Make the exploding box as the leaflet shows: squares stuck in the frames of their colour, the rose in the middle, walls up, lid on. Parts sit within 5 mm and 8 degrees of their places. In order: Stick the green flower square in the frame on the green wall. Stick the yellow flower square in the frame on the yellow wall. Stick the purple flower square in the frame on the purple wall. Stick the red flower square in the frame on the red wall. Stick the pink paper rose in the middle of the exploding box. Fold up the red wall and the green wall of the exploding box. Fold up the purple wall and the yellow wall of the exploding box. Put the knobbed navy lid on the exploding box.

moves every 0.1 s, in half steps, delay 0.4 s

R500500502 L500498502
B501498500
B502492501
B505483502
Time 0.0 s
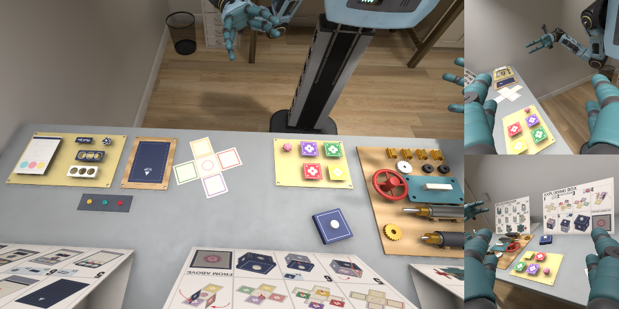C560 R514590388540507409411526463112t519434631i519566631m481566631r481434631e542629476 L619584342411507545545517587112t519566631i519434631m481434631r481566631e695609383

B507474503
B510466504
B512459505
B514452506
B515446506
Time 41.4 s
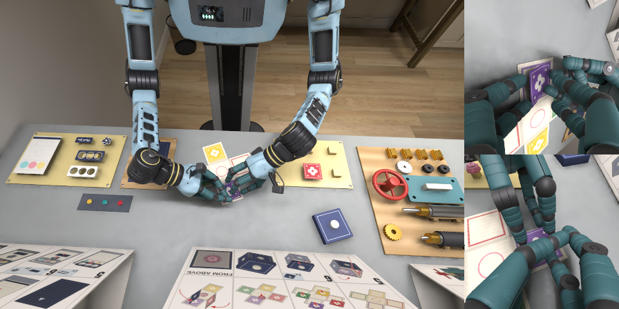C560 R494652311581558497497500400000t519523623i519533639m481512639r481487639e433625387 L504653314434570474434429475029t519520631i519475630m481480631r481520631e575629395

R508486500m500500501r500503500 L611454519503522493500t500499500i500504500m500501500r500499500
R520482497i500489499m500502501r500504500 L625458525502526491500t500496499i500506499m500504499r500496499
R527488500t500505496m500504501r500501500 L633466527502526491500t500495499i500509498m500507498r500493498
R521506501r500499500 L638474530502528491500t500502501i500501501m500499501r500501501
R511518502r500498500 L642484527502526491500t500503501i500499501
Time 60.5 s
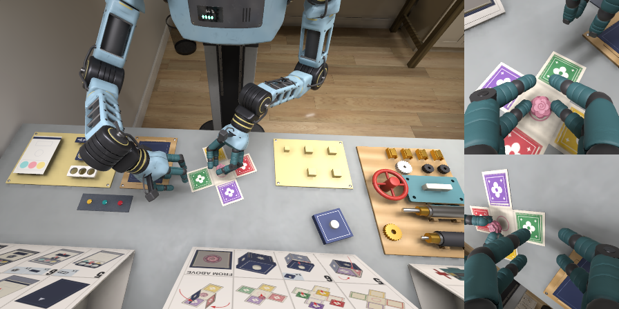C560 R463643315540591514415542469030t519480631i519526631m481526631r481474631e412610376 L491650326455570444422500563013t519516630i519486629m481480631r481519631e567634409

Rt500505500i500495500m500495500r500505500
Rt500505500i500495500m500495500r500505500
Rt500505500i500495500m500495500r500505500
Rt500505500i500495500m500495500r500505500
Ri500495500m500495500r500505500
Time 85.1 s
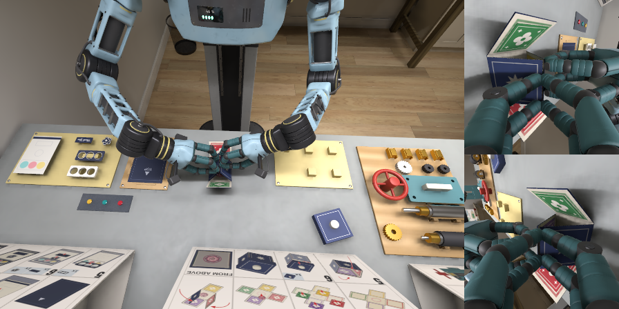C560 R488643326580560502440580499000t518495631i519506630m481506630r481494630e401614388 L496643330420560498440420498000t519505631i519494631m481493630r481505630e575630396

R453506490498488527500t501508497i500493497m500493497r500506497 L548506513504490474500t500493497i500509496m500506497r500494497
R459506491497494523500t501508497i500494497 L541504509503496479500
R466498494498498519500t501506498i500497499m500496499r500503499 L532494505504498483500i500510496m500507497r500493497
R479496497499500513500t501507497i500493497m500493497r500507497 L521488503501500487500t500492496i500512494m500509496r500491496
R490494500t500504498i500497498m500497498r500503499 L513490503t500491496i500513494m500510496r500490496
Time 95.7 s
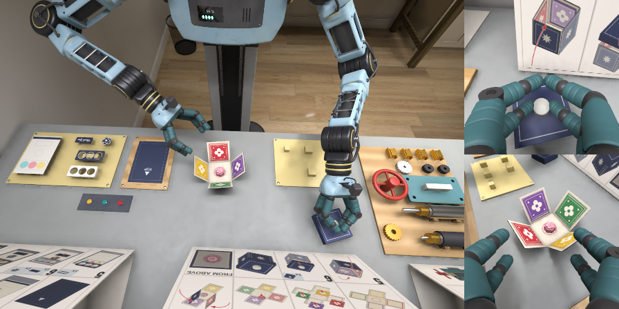C560 R474637343571559461452500412074t518455631i519545631m481545631r481455631e376594412 L569649285504558418400500495000t518510629i519494628m481483630r481517630e598619400

L482410592509506512500
L449428590512508518500
L413448576517510521500e506494499
L382468550518512525500e473518465
L365482529520512526500e450534444
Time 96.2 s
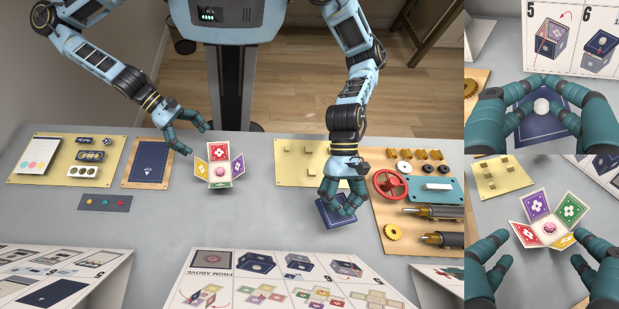C560 R474637343571559461452500412074t518455631i519545631m481545631r481455631e376594412 L569636294502558419400498496000t518510629i519494628m481484630r481517630e604615403

L356490517520512526500e431544434
L353494513520512526500e418544431
L351494512518514527500e413540434
L351496514518514527500e412534440
L361502520516512525500
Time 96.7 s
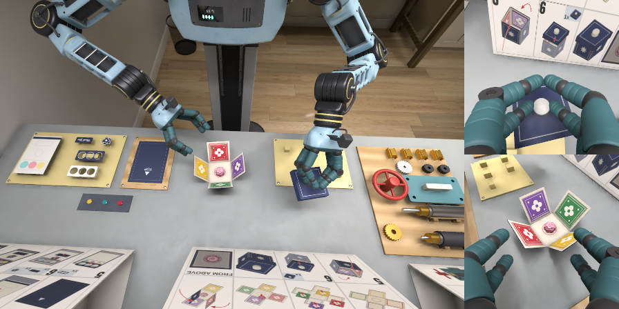C560 R474637343571559461452500412074t518455631i519545631m481545631r481455631e376594412 L549627306488566426401483501000t518510629i519494628m481484630r481517630e604614403

L374506525516510523500
L402508527510508516500
L426508525
L457506518
hold
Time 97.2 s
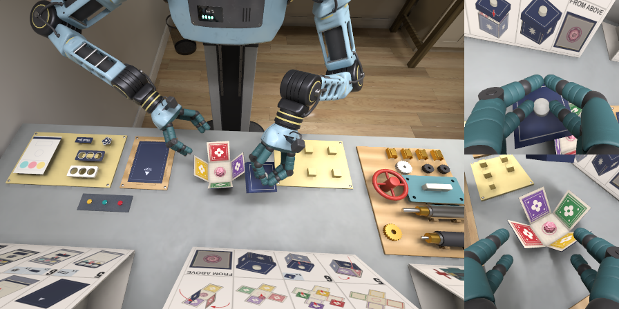C560 R474637343571559461452500412074t518455631i519545631m481545631r481455631e376594412 L520628308470572437406466505000t518510629i519494628m481484630r481517630e587622390

hold
hold
hold
R499512504500504500500 L501508504
R498530509498510500500 L501516504
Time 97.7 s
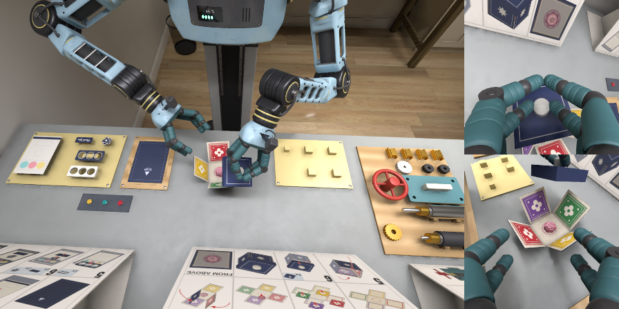C560 R474637343571559461452500412074t518455631i519545631m481545631r481455631e376594412 L507629312465572440408461506000t518510629i519494628m481484630r481517630e578626388

R495554513498520500500 L501528504502500500500
R498570517498526500500 L501536504e507502513
R506570507500528500500 L501536504e507502513
R516560496500526500500 L499530504e505502511
R524538486500518500500 L493516512e497504507
R527518482498510499500 L482502519
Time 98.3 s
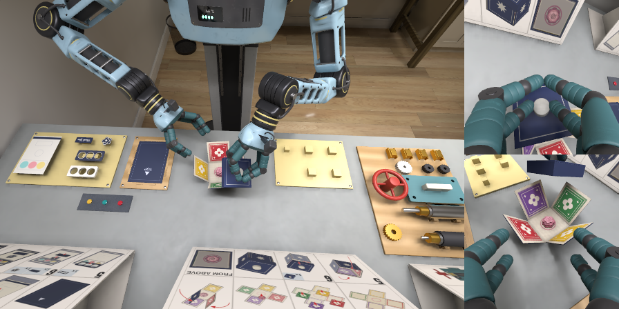C560 R473642344568559456446500416074t518455631i519545631m481545631r481455631e376595413 L507632312465572441408461507000t518510629i519494628m481484630r481517630e578626389

R527502482494504493500 L472488523502500500500
R527496482490502490500 L470480521501500498500
R528494481487502487500e526532506 L470478519
R531494483486500485500e529534512 L470478519501500498500
R531496483486500485500e531536511 L471478517
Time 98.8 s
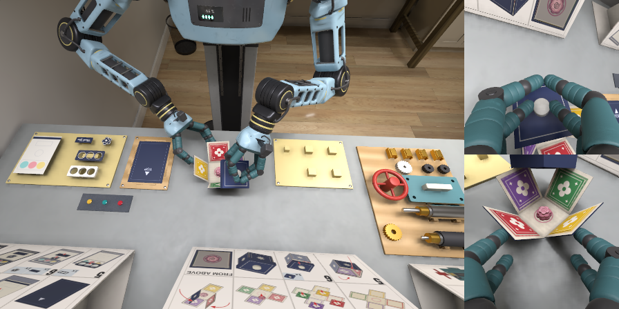C560 R477652342562558447435500424074t518455631i519545631m481545631r481455631e383607418 L505636314465573441408461506000t518510629i519494628m481484630r481517630e579627392

R531496485486500485500e531534511 L473480517
R527498483487500487500e530530507 L475484516500500502500
R525500484489500486500 L479486515499500502500
R517500484491500490500 L486490518
R510500483494500493500 L494492518499500502500
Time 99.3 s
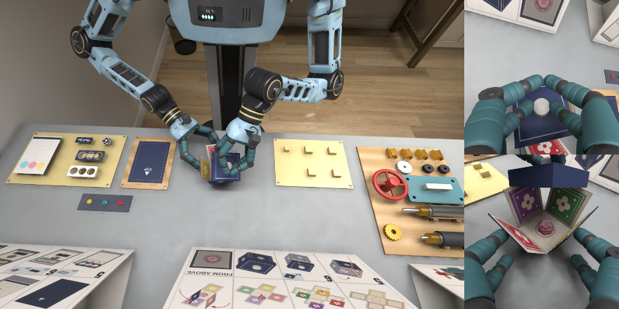C560 R483651338567547443435500424074t518455631i519545631m481545631r481455631e388614419 L499632318466574442408462506000t518510629i519494628m481484630r481517630e573628389

R505500485e511510493 L498494519499500502500
R503500485e509508494 L502494518
Re507506496
hold
hold
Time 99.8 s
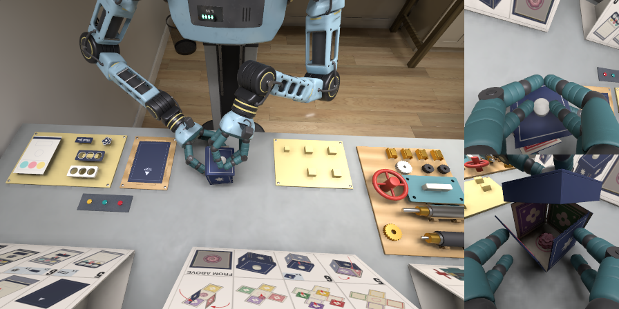C560 R486650334570538440435500424074t518455631i519545631m481545631r481455631e393618419 L496630321465573441408461506000t518510629i519494628m481484630r481517630e570628389

hold
hold
R502498500
L499500502498500499500
L496502507492500494500
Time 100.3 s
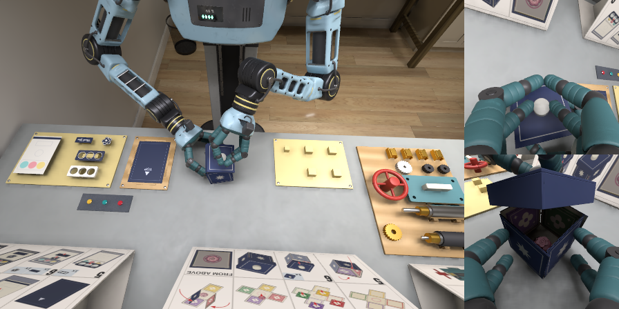C560 R487651332571538440435500424074t518455631i519545631m481545631r481455631e394619418 L496630322465573441408461506000t518510629i519494628m481484630r481517630e571628390

L490506510486500485500
L487510515481500478500
R500500502 L485512516477500472500
L485512516475500471500
R500502502 L485512516475500471500e489498488
R500504500 L485512516475500471500
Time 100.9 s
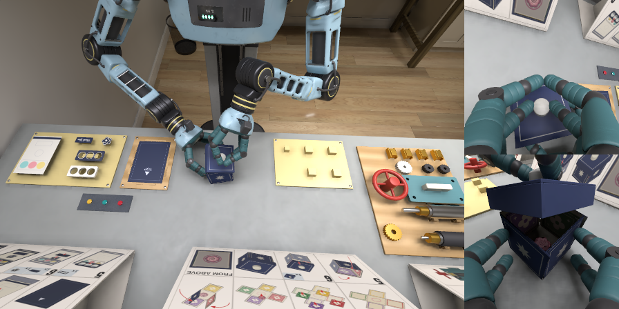C560 R487650332571538440435500424074t518455631i519545631m481545631r481455631e394619418 L495630323467572438407464507000t518510629i519494628m481484630r481517630e571629390

R502508500 L485514516475500473500
L491510512481500482500
L494504508490500490500
hold
R500500502
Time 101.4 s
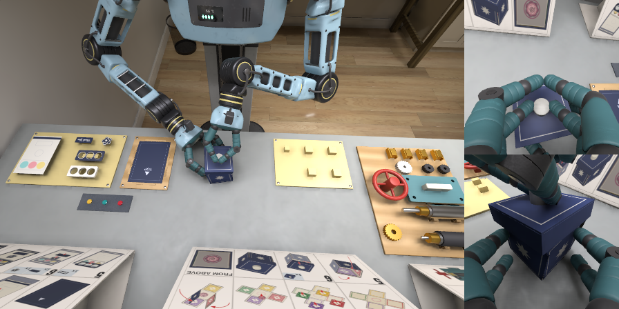C560 R487651332571538440435500424074t518455631i519545631m481545631r481455631e394619418 L492633325481566427402485511000t518510629i519494628m481484630r481517630e568628388

hold
hold
R496500507t500492500i500509500m500508500r500492500 L504500501495500495500
R489500513t500490500i500511500 L508502498491500490500
R478496521t500492500i500508500 L508508498491500490500
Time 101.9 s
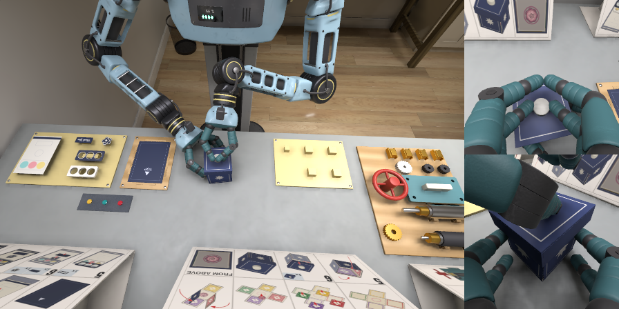C560 R487652332571538440435500424074t518454631i519545631m481545631r481455631e394619418 L491634326487561422401494512000t518510629i519494628m481483630r481516630e567629388

R469492528t500498500i500503500 L506510499494500493500
R461484536 L502512501
R460474538 L502512501
R461466538
R466462532 L502504501
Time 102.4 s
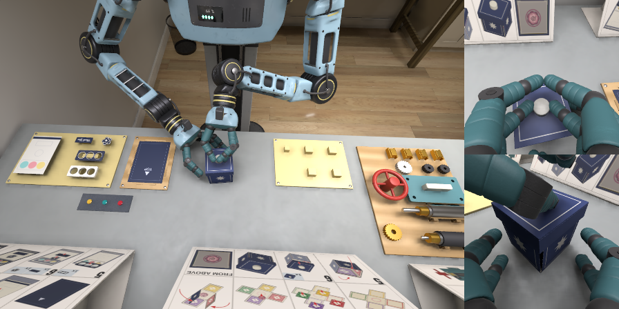C560 R484652334570538440435500424092t518446631i519554631m481552631r481448631e392618419 L492635326489559420401499512000t518510629i519494628m481483630r481516630e567628388

R478472521 L500498502t500505501i500495501m500503499r500496499
R491484512 L500496502t500512502i500485503m500495500r500505500
Lt500517502i500479503m500489501r500511501
L502496501i500482502m500489500r500512500
hold
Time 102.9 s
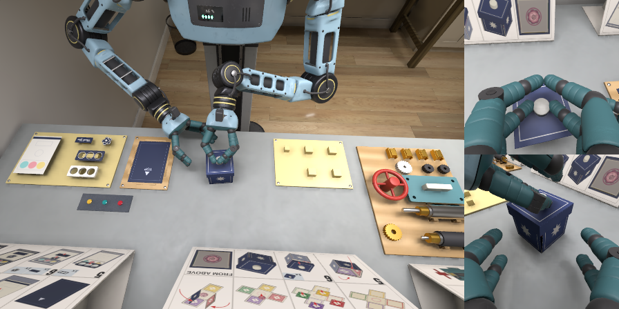C560 R476646341570538440435500424091t518446631i519554631m481553631r481447631e384609425 L492636326490558419401500512000t518510629i519494628m481483630r481516630e568629388

R500498502 Lt500503500i500494500m500496500r500504500
hold
hold
R494494501 L506484501t500512500i500488500m500488500r500511500
R486488503 L516468496t500513500i500487500m500487500r500513500e507492486
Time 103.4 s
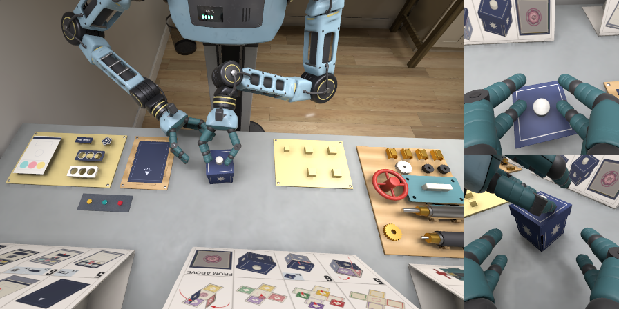C560 R475645341571538440435500424091t518446631i519554631m481553631r481447631e383607426 L492636326490558419401500512037t518527631i519474631m481473631r481528631e568629388

R472480504 L542454488e527486483
R462474505 L571448479e551482488
R450468505 L602450470e580476498
R444460507 L621454466e596468507
R442460507 L625460465e604462513
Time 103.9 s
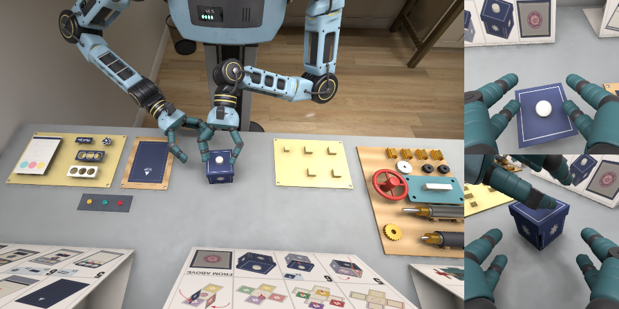C560 R474644341571538440435500424091t518446631i519554631m481553631r481447631e382606426 L493633325490558419401500513059t518538631i519463631m481463631r481537631e568628388

R448462508 L618466467e597458519
R458470506 L597472474
R472478504 L571478479
R484486504 L544486488
hold
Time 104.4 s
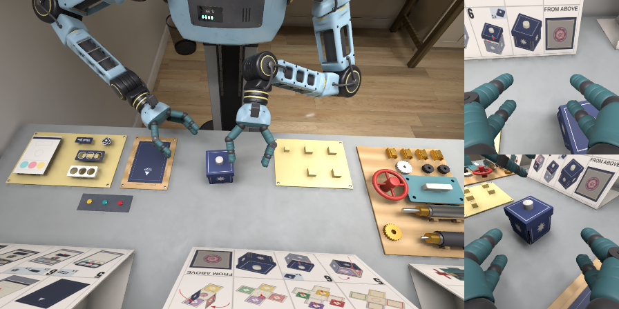C560 R463637342570538440435500424091t518446631i519554631m481553631r481447631e374591426 L514624319489558419401499513065t518541631i519459631m481459631r481541631e583623387

hold
hold
hold
hold
hold
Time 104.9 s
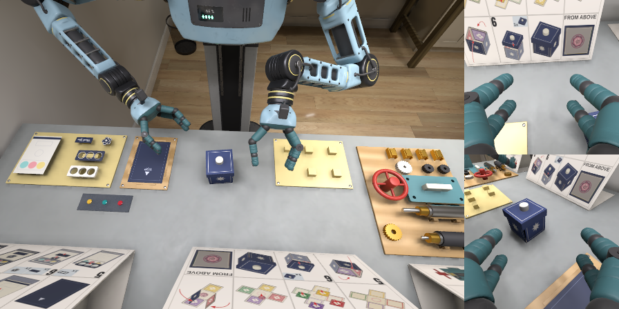C560 R458634343571538440435500424091t518446631i519554631m481553631r481447631e371579425 L525621315490558419401500513065t518541631i519459631m481459631r481541631e595618390

hold
hold
hold
hold
hold
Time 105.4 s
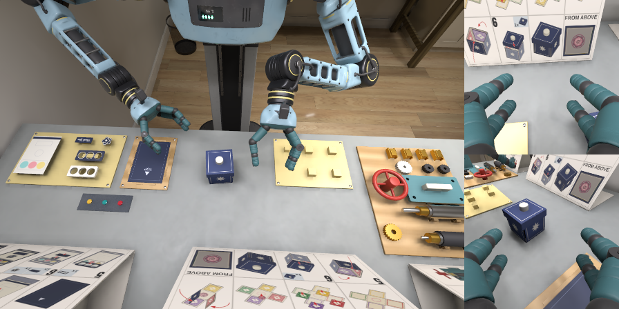C560 R458634343570538440435500424091t518446631i519554631m481553631r481447631e371579425 L526621315490558419401500512065t518541631i519459631m481459631r481541631e595618390

hold
hold
hold
hold
hold
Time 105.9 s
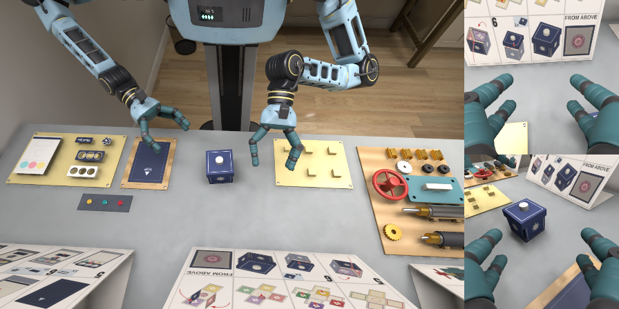C560 R458634343570538440435500424091t518446631i519554631m481553631r481447631e371579425 L526621315490558419401500512065t518541631i519459631m481459631r481541631e595618390

done
